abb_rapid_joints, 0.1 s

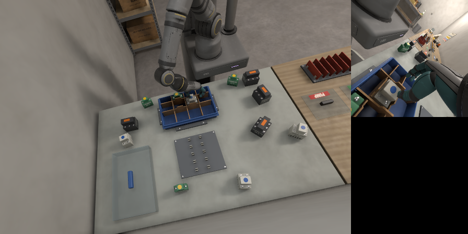R joints 47 21 5 115 28 73 -147, 321 -139 101, 2 2 -100, 1 100 2, 38, tips 13 13 105, 18 64 106, 3 64 106. Torso joints 536. Base. Camera 781 -211 773, -48 -5 -87, 19 97 -17
MoveAbsJ [47.1,21.4,5.1,114.8,27.6,72.5,-146.8], vmax, fine, tool0;
g_MoveTo 38.1;
Set_thumb [13.4,13.5,104.7];
Set_index [18.1,64.1,105.7];
Set_middle [3.4,64.2,105.9];
Set_torso [535.6];
Set_base [0.0,0.0,0.0];

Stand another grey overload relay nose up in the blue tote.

MoveAbsJ [41.3,18.9,9.0,117.1,34.0,66.7,-137.0], vmax, fine, tool0;
g_MoveTo 41.5;
Set_thumb [12.6,12.4,104.7];
Set_index [18.1,66.1,105.6];
Set_middle [3.5,66.2,105.8];
